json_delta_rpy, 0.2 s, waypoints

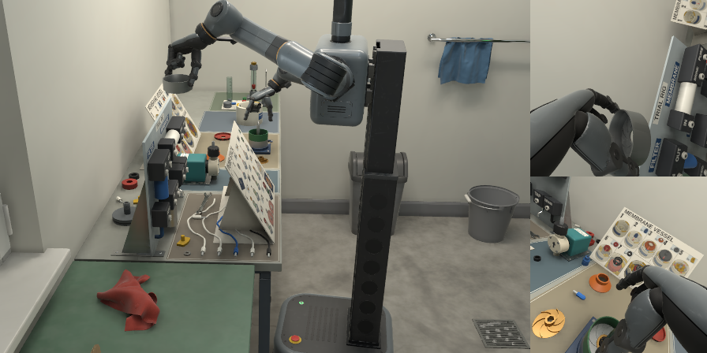R 390 -422 156, 5 21 -98, 95 30 12, 64, tips 17 -8 123, 29 101 125, 6 44 75, -13 40 66. L 493 336 515, 22 37 -90, -92 38 -7, 51, tips 17 -2 124, 28 -95 125, 6 -45 63, -14 -43 56. Base. Camera -4 1917 949, 14 -90 -41, -99 -16 1

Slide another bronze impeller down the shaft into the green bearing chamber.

{"right": {"position": {"x": -14.3, "y": 53.2, "z": 0.9}, "rotation": {"roll": -0.7, "pitch": 1.7, "yaw": 1.0}, "grip": 0.46, "thumb": {"thumb_x": 0.0, "thumb_y": 15.0, "thumb_z": -5.0}, "index": {"index_x": -1.0, "index_y": -12.0, "index_z": -2.0}, "middle": {"middle_x": 0.0, "middle_y": -0.2, "middle_z": -0.6}, "ring": {"ring_x": 0.0, "ring_y": 0.0, "ring_z": 0.1}}, "left": {"position": {"x": -0.6, "y": 0.3, "z": 0.9}, "rotation": {"roll": 0.0, "pitch": -0.1, "yaw": 0.0}, "grip": 0.38, "thumb": {"thumb_x": 2.6, "thumb_y": -23.5, "thumb_z": -0.4}, "index": {"index_x": -1.9, "index_y": 22.0, "index_z": 0.3}, "middle": {"middle_x": 0.0, "middle_y": 0.0, "middle_z": -0.1}, "ring": {"ring_x": 0.1, "ring_y": 0.0, "ring_z": -0.1}}}
